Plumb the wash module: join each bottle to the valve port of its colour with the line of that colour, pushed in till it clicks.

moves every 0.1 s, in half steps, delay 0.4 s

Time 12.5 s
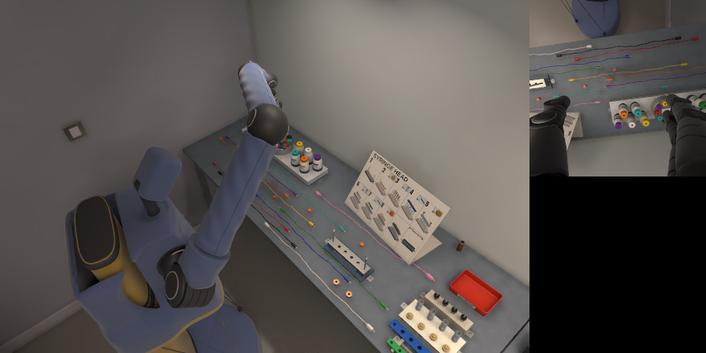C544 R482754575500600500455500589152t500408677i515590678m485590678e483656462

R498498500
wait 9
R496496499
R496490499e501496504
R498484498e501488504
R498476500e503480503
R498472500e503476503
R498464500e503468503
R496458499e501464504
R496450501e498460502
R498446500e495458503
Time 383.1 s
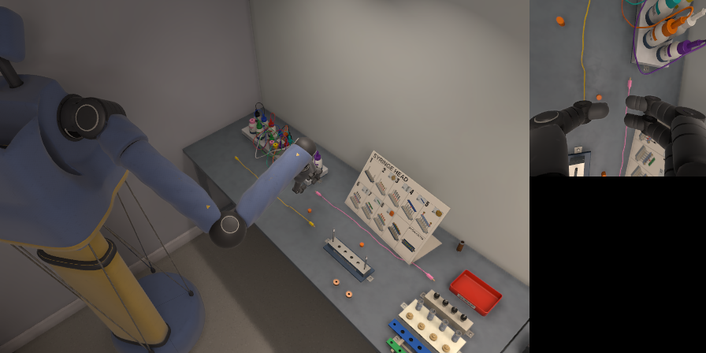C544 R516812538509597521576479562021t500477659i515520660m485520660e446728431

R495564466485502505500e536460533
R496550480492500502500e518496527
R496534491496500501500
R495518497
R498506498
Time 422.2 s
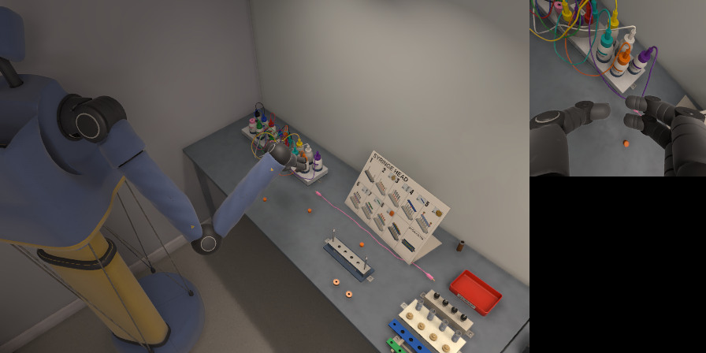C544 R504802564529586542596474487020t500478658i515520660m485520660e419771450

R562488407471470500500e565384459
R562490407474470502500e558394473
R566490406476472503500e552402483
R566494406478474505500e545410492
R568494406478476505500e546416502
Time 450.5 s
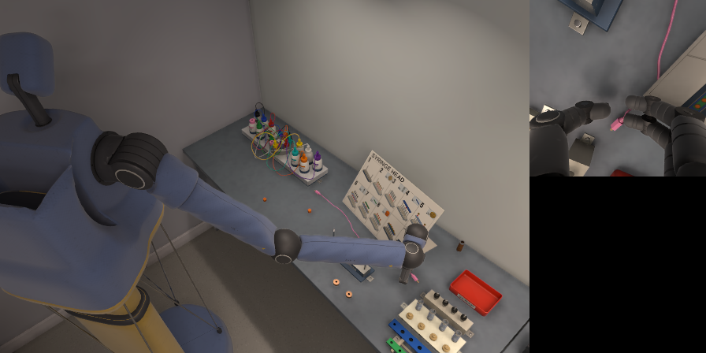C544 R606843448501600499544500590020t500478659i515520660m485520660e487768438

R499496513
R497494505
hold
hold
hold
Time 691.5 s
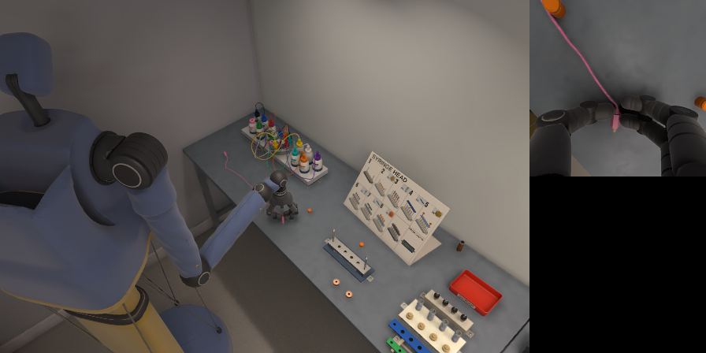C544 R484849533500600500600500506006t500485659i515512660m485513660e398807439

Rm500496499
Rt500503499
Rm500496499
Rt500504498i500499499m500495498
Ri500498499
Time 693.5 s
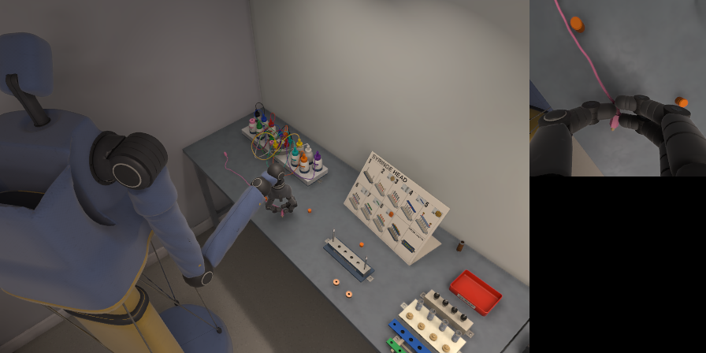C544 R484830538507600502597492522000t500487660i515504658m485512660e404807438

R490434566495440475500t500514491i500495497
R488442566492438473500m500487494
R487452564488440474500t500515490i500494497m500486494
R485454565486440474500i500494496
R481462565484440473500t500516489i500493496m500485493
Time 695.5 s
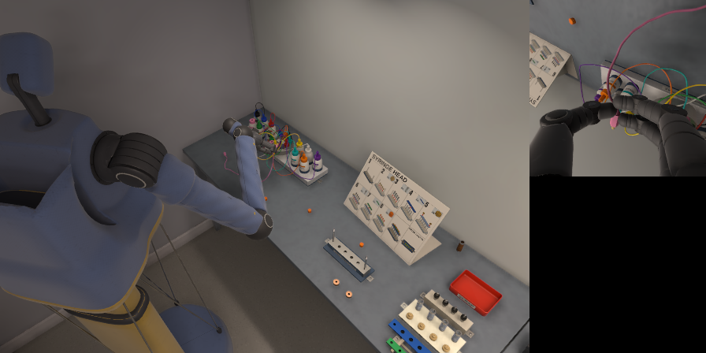C544 R478799601570570510439552560000t500487661i515502658m485512661e462783476

R487500535461454472500t500524482i500487491m500478488
R487502535461456470500
R486502538459460470500t500524480i500486490m500477487
R488500541456464468500
R489496545454466469500
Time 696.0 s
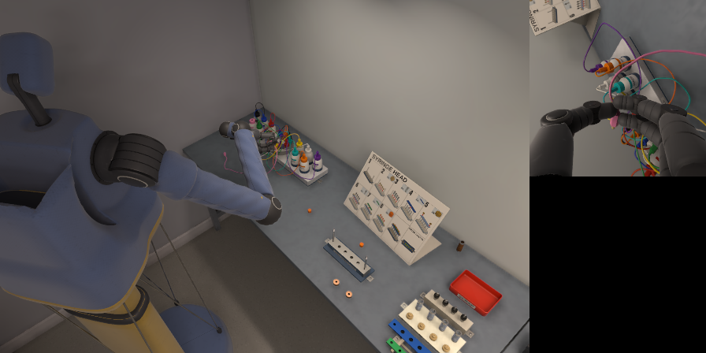C544 R477799613581554522444583501000t500488661i515502659m485512661e473773486

R490496547452468467500e506460564
R490494549450470468500e510450567
R494490548448472466500e510446565
R494486546448474466500e508446564
R493486542450476468500e507446560
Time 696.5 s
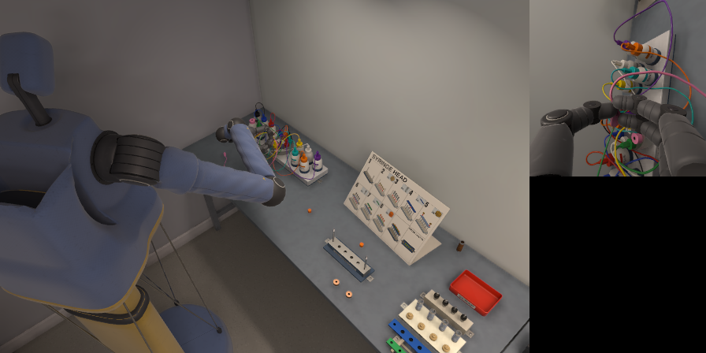C544 R474800625587539530479584450000t500488661i515502659m485511661e476763502

R492484541450476468500e504446558
R494484540448476466500e504442558
R494490540447476464500e499442562
R493498536449478464500e493446561
R493518532454482465500e485448563
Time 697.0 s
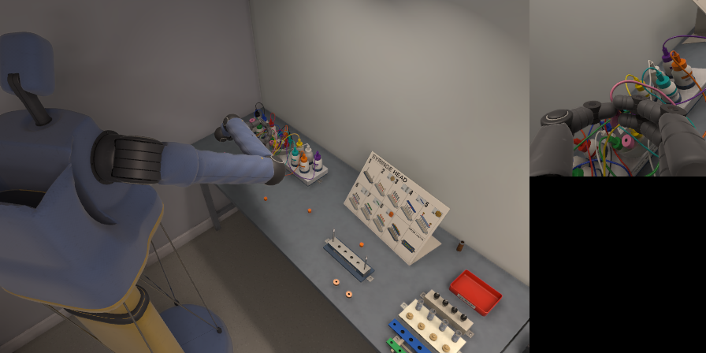C544 R474797637590527534515555418000t500488661i515502659m485511661e477749518

R496534528461486470500e475456563
R496546519471490480500
R496552511481494488500
R497544503490498494500
R498530498
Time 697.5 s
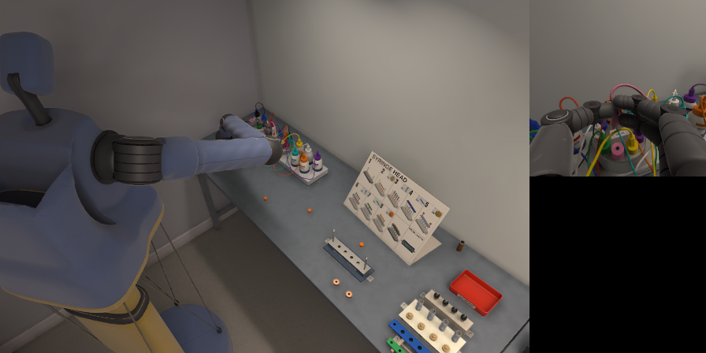C544 R473801647590513541541505409000t500488661i515502659m485511661e474737534

R497516495t500523482i500487491m500478488
Rt500520485i500490493m500481490
Rt500522483i500489492m500479489
Rt500524481i500487490m500478487
Rt500525480i500486490m500477487
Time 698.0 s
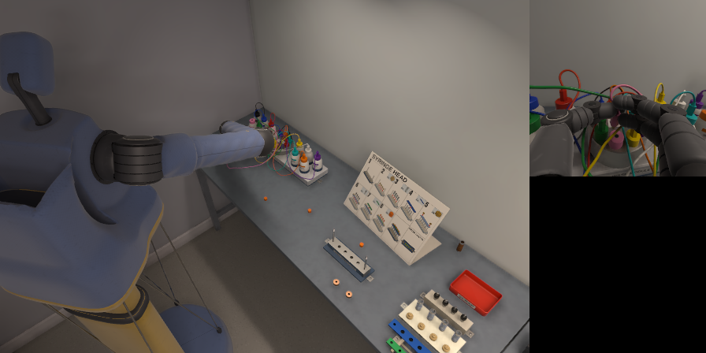C544 R473811649590511543543494410000t500488661i515502659m485511661e467736540

hold
R498496498
Rt500524481i500487490m500478487
Rt500521485i500490493m500480490
R498498498496500501500t500518487i500492494m500483491
R498500500493498504500t500514490i500495497m500486494
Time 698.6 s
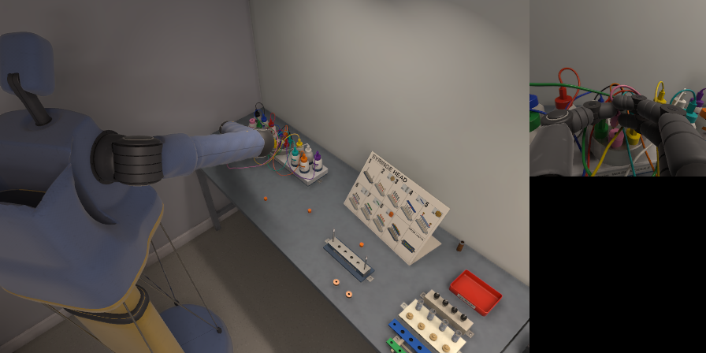C544 R473811649590512543543494410000t500488661i515502659m485511661e467736540

R500502500491498504500
R500504500489500506500
R500508498491500506500
R501508494493498504500t500517488i500493495m500485492
R502504489t500519486i500492494m500483491
R501498487t500521485i500490493m500481490
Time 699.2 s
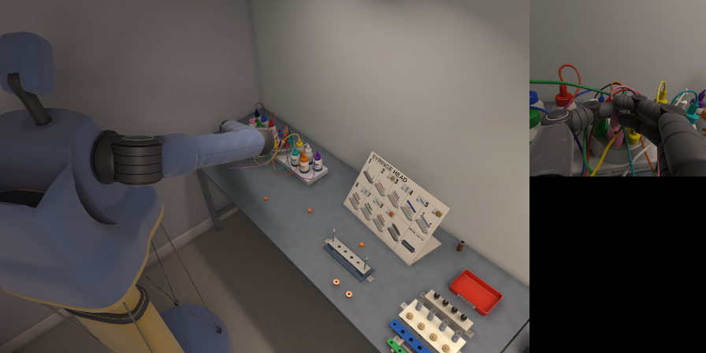C544 R473813650589518542544490411000t500487662i515502659m485511662e468735540

R502498489t500523483i500488492m500479489
Rt500524481i500487490m500478487
R500494498t500526479i500486489m500477486e503488505
R498494500e503486505
Re500488508
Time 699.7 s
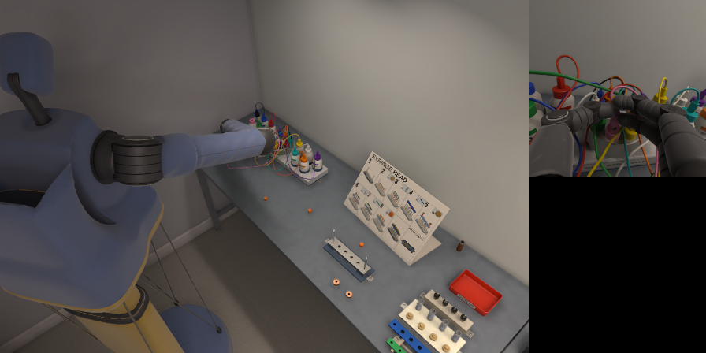C544 R474814648588521543546488412000t500487662i515502659m485511662e469735539

R500494498
hold
hold
hold
R500498498
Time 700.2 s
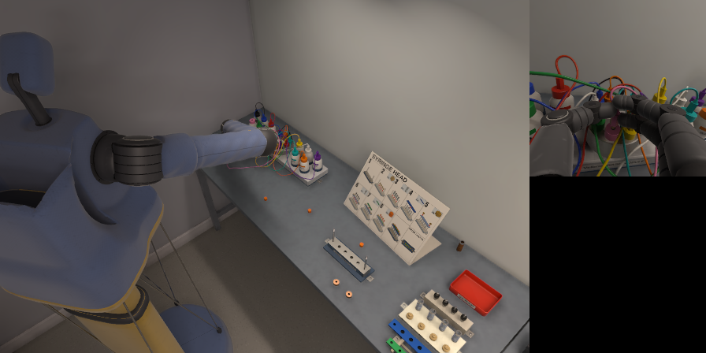C544 R474814648588521542545487412000t500487662i515501659m485511662e470734539

R500500498502502500500
R500502498
R498504498
R498508498
R499512496
R500514498
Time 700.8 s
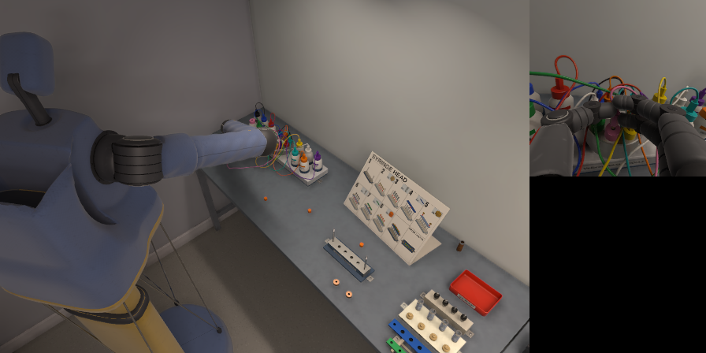C544 R474815648588520542545488411000t500487662i515501659m485511662e470734539

R500514498
R500516498
R500520498
hold
R500514498
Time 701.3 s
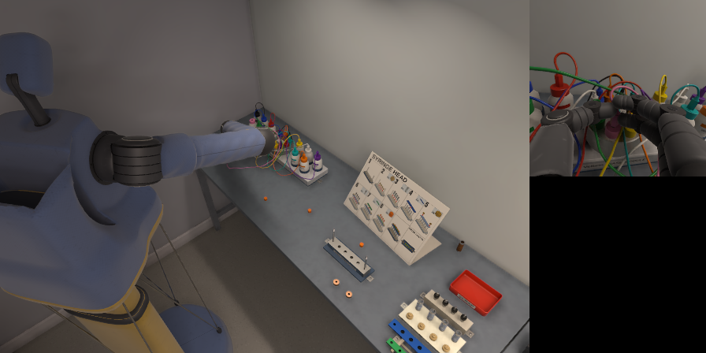C544 R474816648589520542544488411000t500487662i515501659m485511661e469734540

hold
hold
R498506500t500523482i500488491m500479488
R498498502t500515489i500496496m500486493
Rt500498495i500512500m500503498
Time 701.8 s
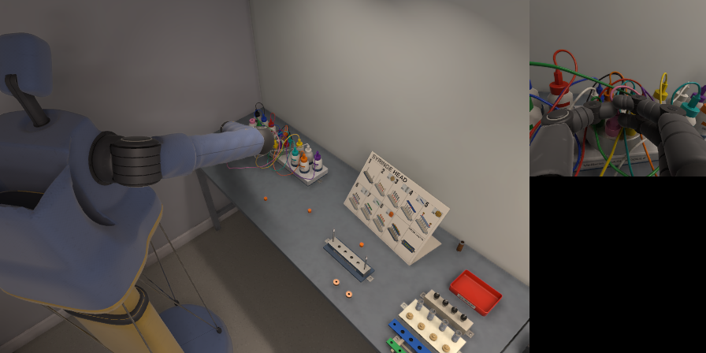C544 R474817648589520542544488411000t500488661i515502659m485511661e468734541

R498496500t500492497i500517501m500507499
Rt500491498i500518503m500508500
Rt500492500i500511502m500507501
Rt500495500i500503501m500506502
Rm500505502
R498496498i500499500
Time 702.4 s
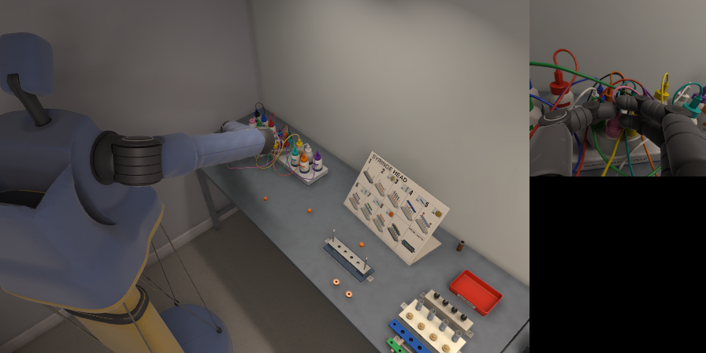C544 R474818649588521542545488411008t500483658i515513659m485514659e468734541

Rt500500501
Rt500501501
Rm500503502
R498494498t500500501i500501500m500504502
R495480497500500502500t500499500
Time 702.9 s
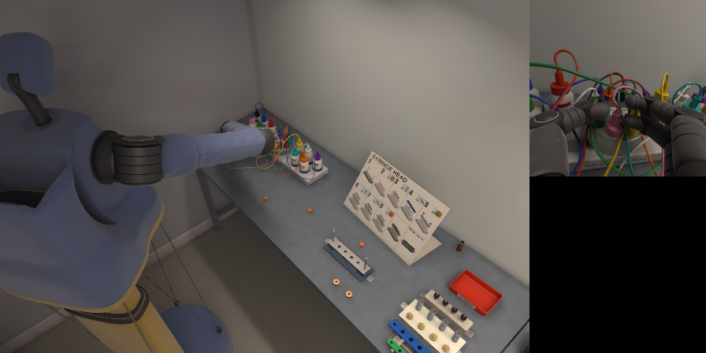C544 R474817649589521542545488411020t500477658i515519660m485519659e468734541

R493462495501500506500m500504502
R479446490506504517500
R464438485511506530500t500501500m500499500
R452448484514510538500m500498499
R448464487517512541500m500497499
R443480490518514543500
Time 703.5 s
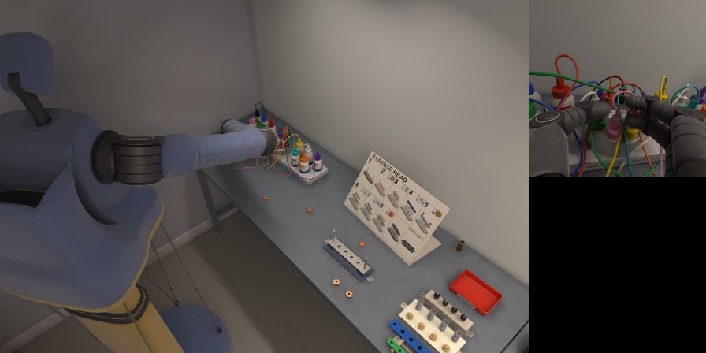C544 R473812649588524541544491411022t500477659i515520660m485523661e472737535

R445486491517518541500
R445492491517520541500
R443496494517522541500
R444500496515524540500
R446504495512526538500
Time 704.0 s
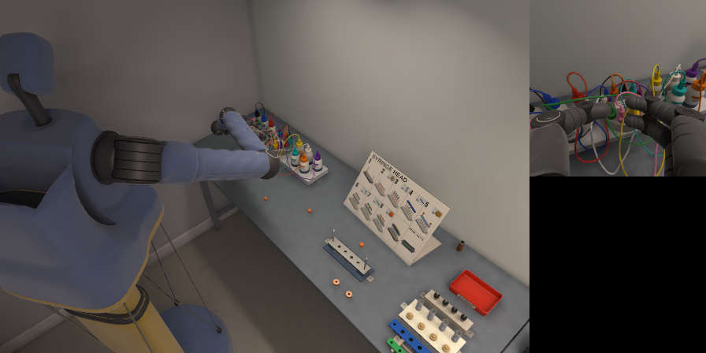C544 R459803645577553535529520406020t500478659i515520660m485520660e467758519

R446506497512528536500
R445510500512530536500
R445512500510530537500
R447516501507532533500
R444518504507534533500
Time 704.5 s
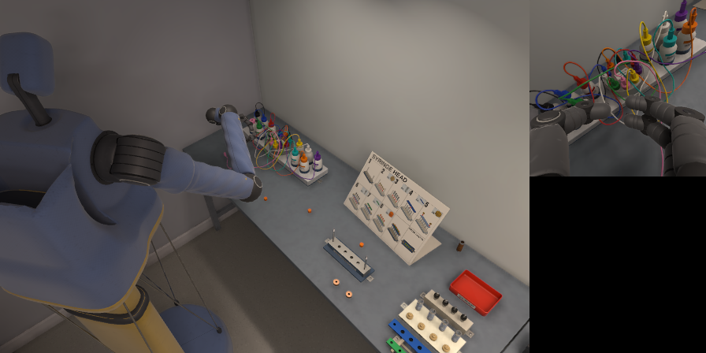C544 R447804644561574528499536407019t500478659i515520660m485520660e443778513

R444520504507536531500
R444522506504538530500
R444522508502538530500
R443528510500538529500
R441532513498540527500
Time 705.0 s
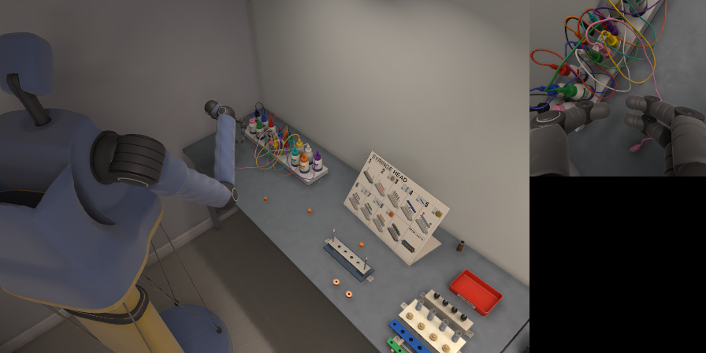C544 R432809644539590518458535416019t500478659i515520660m485520660e416786515

R442536515498540527500
R442542515497540525500
R446550516496538521500
R450554517496536517500
R464554512497526513500
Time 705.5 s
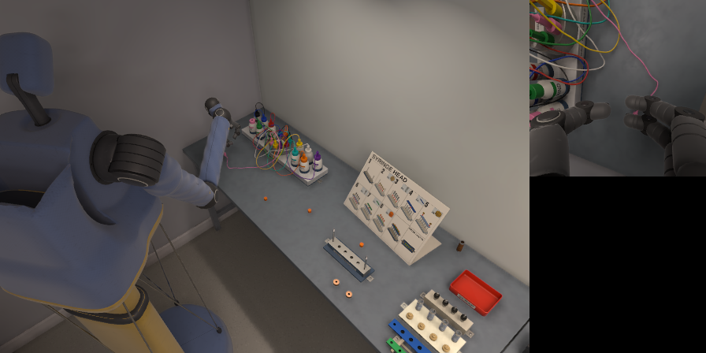C544 R417818647517598507423518439019t500478659i515520660m485520660e397785521

R473550510498518509500
R484538503499510504500
R492524500
R498512498
hold
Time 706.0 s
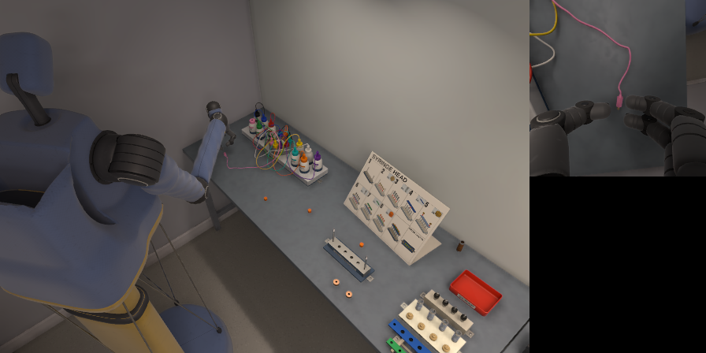C544 R404833651501600500406501466019t500478659i515520660m485520660e392783525

hold
hold
hold
R503510493500502500500
R508526488500504500500
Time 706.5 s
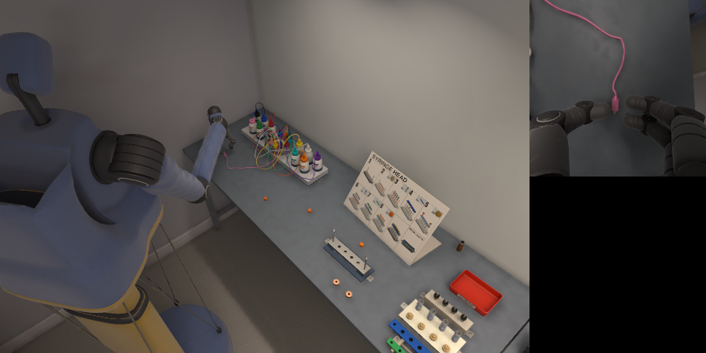C544 R403838652500600500405500469019t500478659i515520660m485520660e392783525

R506534490
R501530496
R497522497502500500500
R497514497
hold
R500500498
